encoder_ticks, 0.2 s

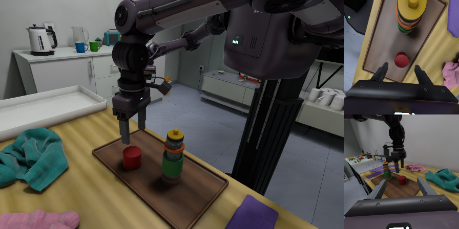R joints -4 64 -15 111 -30 34 -136, 462 -148 193, 33 93 -14, 94 -34 0, 85. L joints 102 18 -115 81 -72 15 110, 534 89 128, -1 1 -100, 69 73 0, 73. Torso joints 701. Base. Camera 622 545 427, -36 -81 -46, -93 37 7
2007,2774,1882,3316,1707,2437,495,85,3214,2252,741,2973,1232,2219,3298,73,701,0,0,2048

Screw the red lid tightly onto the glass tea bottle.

2006,2775,1882,3317,1708,2438,495,85,3156,2243,752,2937,1253,2178,3404,73,701,0,0,2048
